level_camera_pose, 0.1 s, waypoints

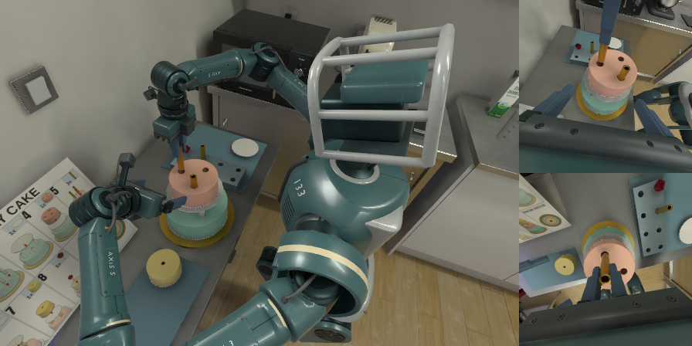R -163 526 558, -1 100 1, 39 -1 92, 16. L -188 562 439, 28 64 72, 93 1 -37, 110. Base. Camera 1642, 8 73 68, 99 -10 0
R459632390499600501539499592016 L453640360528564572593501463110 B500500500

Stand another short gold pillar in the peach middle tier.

R459633389499600501539499592000
